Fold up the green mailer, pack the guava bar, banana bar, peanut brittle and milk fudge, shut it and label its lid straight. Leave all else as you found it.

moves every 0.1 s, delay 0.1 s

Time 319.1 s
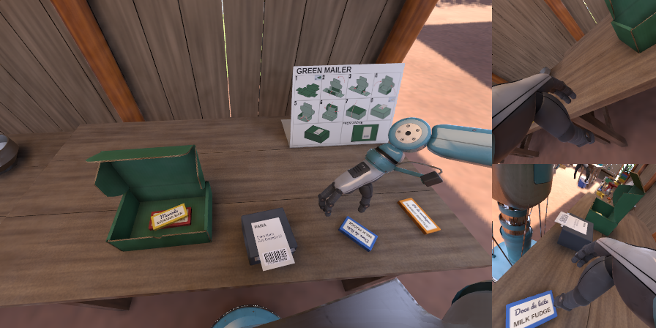C549 R569614309508596473400508496073t515503625i521591626m504592625e629542274 L376612241495599513539514409073t515497625i521409625m504409625e387510169 E485549

R564511507506490504500
R564511506507491504500
R564511505507492504500
R564510504508494503500
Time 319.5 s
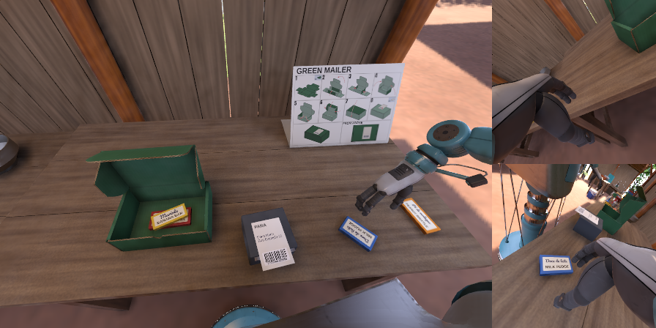C549 R596619312504598481401501483073t515503625i521591626m504592625e631539269 L376612241495599513539514409073t515497625i521409625m504409625e387510169 E485549

R565510504510496502500
R565510503510497502500
R560509503510498501500
R538506502507499500500
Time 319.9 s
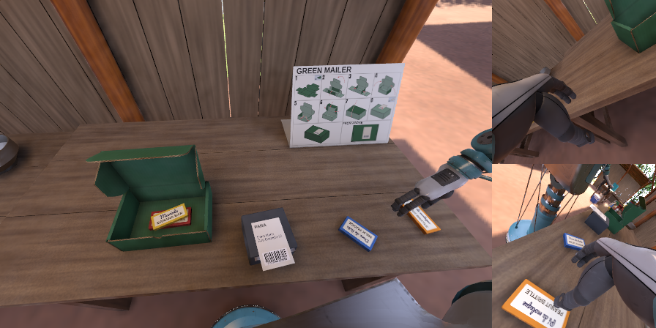C549 R623623315500600494403499477073t515503625i521591626m504592625e631540269 L376612241495599513539514409073t515497625i521409625m504409625e387510169 E485549

hold
hold
hold
hold
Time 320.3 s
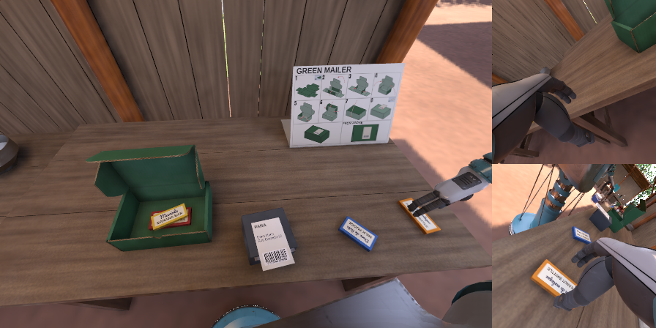C549 R633624315499600500403500476073t515503625i521591626m504592625e630542270 L376612241495599513539514409073t515497625i521409625m504409625e387510169 E485549

R500510500
R500520499
R500524499
R500522499
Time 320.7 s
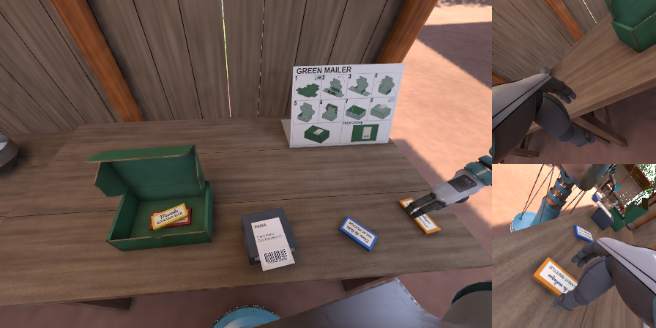C549 R633628315500600500403500476073t515503625i521591626m504592625e629544271 L376612241495599513539514409073t515497625i521409625m504409625e387510169 E485549

R500514500
hold
R500501500
hold
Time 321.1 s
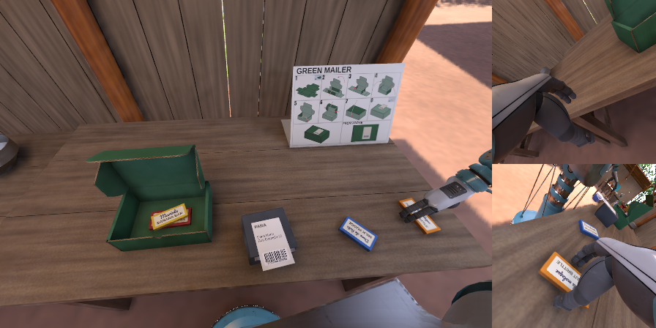C549 R633634315500600500403500476074t515503625i521591626m504592625e628547274 L376612241495599513539514409073t515497625i521409625m504409625e387510169 E485549

Rm500499501
Rt500505500i500495500m500494501
Rt500510500i500490500m500489500
Rt500511500i500489500m500488500
Rt500510500i500489500m500488500
Rt500510500i500494500m500490500
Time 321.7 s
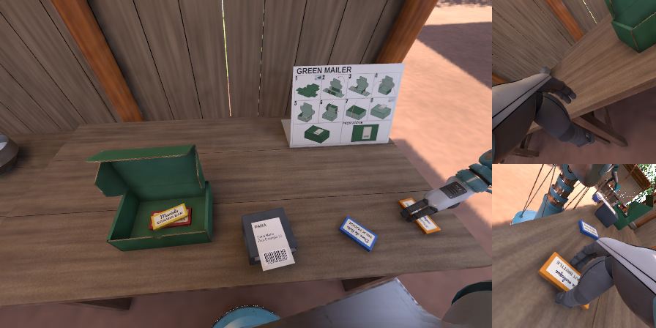C549 R633634315500600500403500476059t515510625i521583626m504583625e628547274 L376612241495599513539514409073t515497625i521409625m504409625e387510169 E485549

Ri500495500m500495500
Rt500498500i500495500m501500500
Rt501501500i500498500m500499500
Rt501505499i500496499m500497499
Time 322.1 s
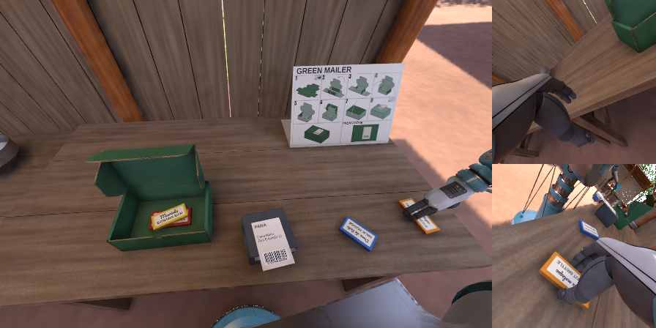C549 R633634315500600500403500476048t515514625i521578626m504577626e628547274 L376612241495599513539514409073t515497625i521409625m504409625e387510169 E485549

Rt501511499i500494499m500496499
Rm500496499
Rt501511498i500493499m500495499
R500495500t500511498m500494499
R500483500
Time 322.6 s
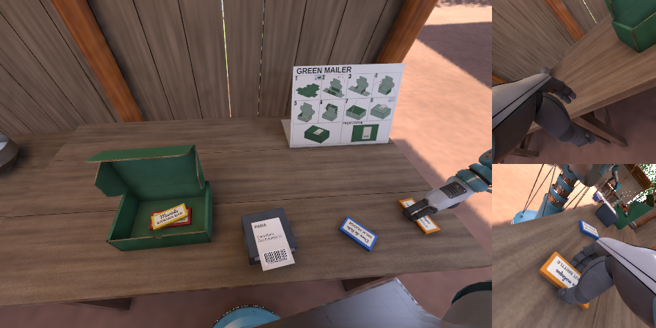C549 R633634315500600500403500476046t515515625i521576625m504576625e628547274 L376612241495599513539514409073t515497625i521409625m504409625e387510169 E485549

R500473500t500511499
R500469500
R500476501
R500489500
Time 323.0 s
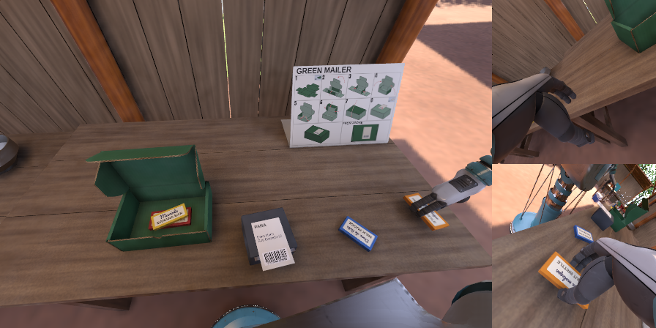C549 R633626315500600500403500476046t515515624i521576625m504576625e630542270 L376612241495599513539514409073t515497625i521409625m504409625e387510169 E485549

hold
R500500500
hold
R496499500499500500500
R474497497494501501500
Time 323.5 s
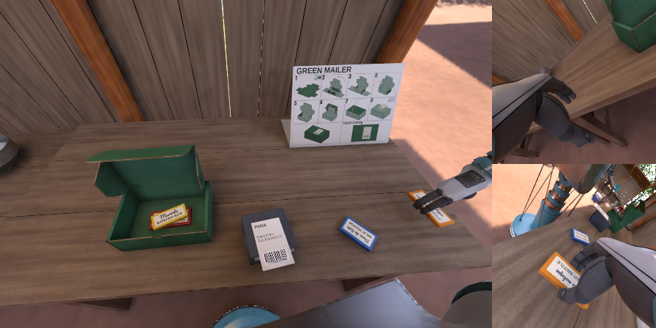C549 R633622315500600500403500476046t515515624i521576625m504576625e631540269 L376612241495599513539514409073t515497625i521409625m504409625e387510169 E485549

R449494494489502501500
R436492493488503500500
R435491494488504500500
R435492494489505499500
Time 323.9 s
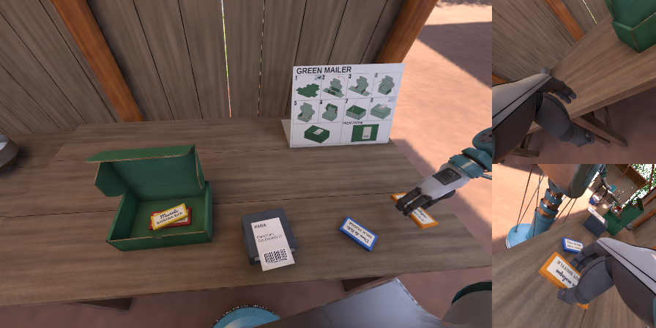C549 R618620313500599490402497478046t515515624i521576625m504575625e631538267 L376612241495599513539514409073t515497625i521409625m504409625e387510169 E485549

R434492494491506498500
R434492494493507497500
R435492493495508497500
R435492493497509496500
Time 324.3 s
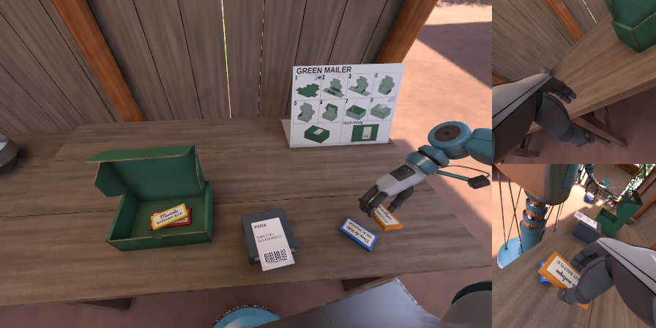C549 R587616309502597475401499487046t515515624i521576625m504575625e631539269 L376612241495599513539514409073t515497625i521409625m504409625e387510169 E485549

R435491492499510496500
R435491491500511496500
R435491490501512496500
R435491490501512497500e488514524
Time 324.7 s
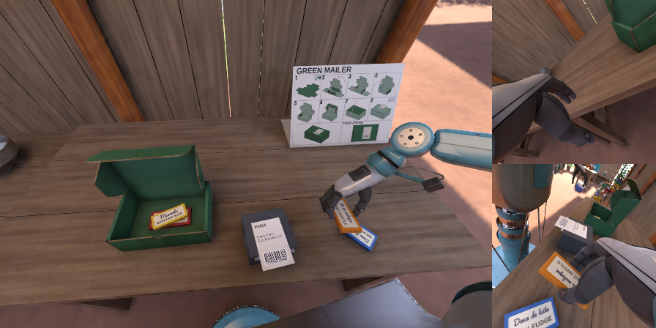C549 R560613306505596472400505501046t515515624i521576625m504575625e628543274 L376612241495599513539514409073t515497625i521409625m504409625e387510169 E485549

R435490490502512499500
R436490491502512500500
R436491490501512501500
R436493491500512501500
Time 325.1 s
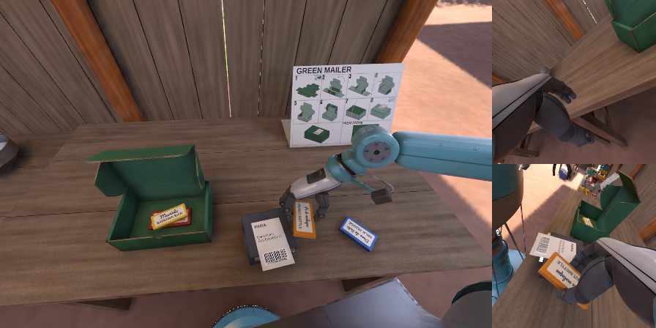C549 R532609301503596474402508518046t515515624i521576625m504575625e621551286 L376612241495599513539514409073t515497625i521409625m504409625e387510169 E485549

R436494491500513502500
R436495491500513502500
R436496490500514502500
R436498491500516501500e434524527
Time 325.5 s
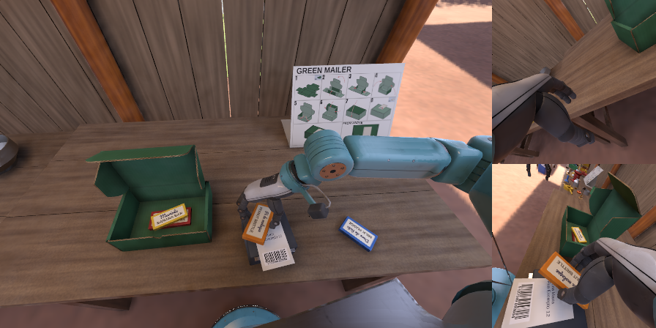C549 R505606297497597474406507534046t515515624i521576625m504575625e602562302 L376612241495599513539514409073t515497625i521409625m504409625e387510169 E485549

R435500493502518500500e427521521
R435502499504520498500
R436503505506522496500
R438504515508524494500
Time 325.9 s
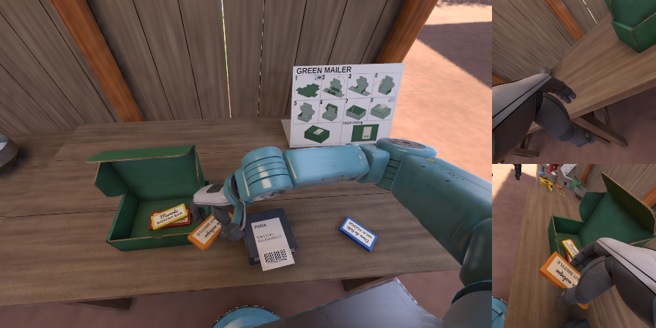C549 R477606295492597478418506556046t515515624i521576625m504575625e571571311 L376612241495599513539514409073t515497625i521409625m504409625e387510169 E485549

R440505524509526493500
R443506532511527492500e423488489
R450507534511526492500e431476488
R470516525508517495500e458483490
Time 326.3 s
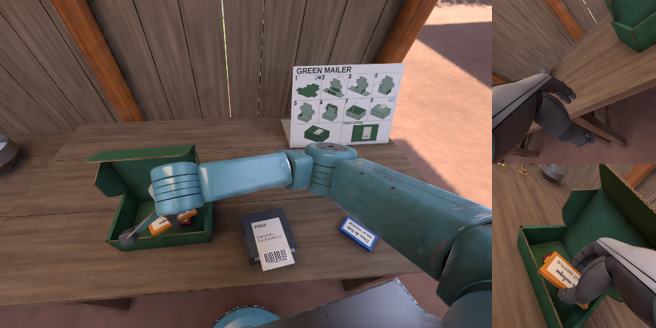C549 R451608304496600493444504583046t515515624i521576625m504575625e536571309 L376612241495599513539514409073t515497625i521409625m504409625e387510169 E485549

R490525514e487500493
R501532508e502512495
R502531505e504517493
R501525503e503515493
